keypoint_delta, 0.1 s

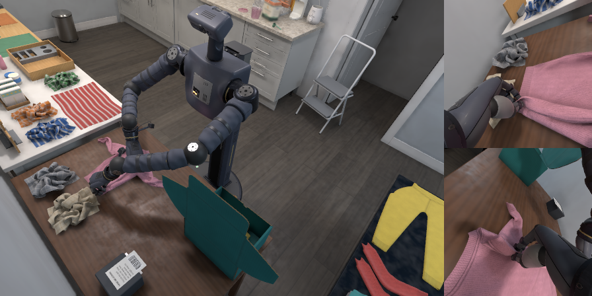R -306 1029 852, -14 99 -8, 50 0 -87, 0, tips 15 39 125, 22 52 126, 8 53 126, -13 47 122, -28 49 109. L -424 1030 710, 0 100 5, 100 0 -1, 0, tips 18 -49 122, 19 -64 125, 5 -44 123, -13 -51 122, -28 -53 110. Base. Camera 1057, 8 71 70, 99 -11 0

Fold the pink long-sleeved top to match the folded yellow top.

R499500500500501504504500496t507546472i496474486m497486492r500501500l500501500 L500500500t504467478i500522492m500507495r500500500 B500500500
